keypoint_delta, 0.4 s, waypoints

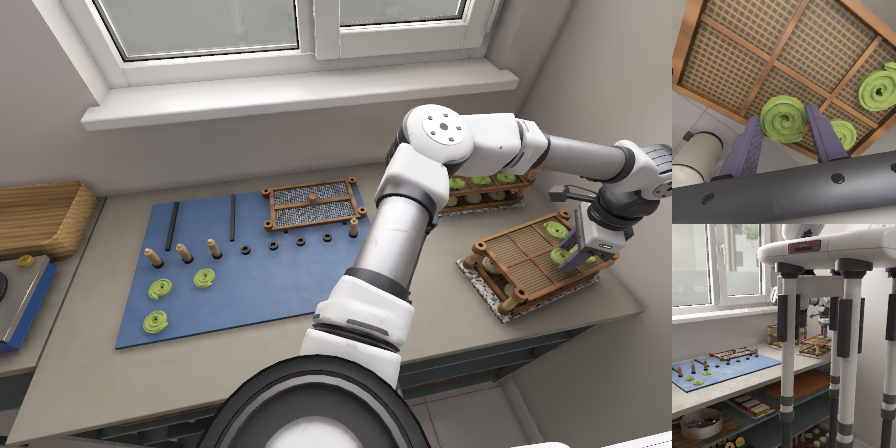R 476 518 344, 0 100 0, 40 0 92, 44. Base. Head -10 50. Camera 1401, 0 77 64, 100 0 0

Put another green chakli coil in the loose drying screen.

R501525500500501504496501495 B501500500
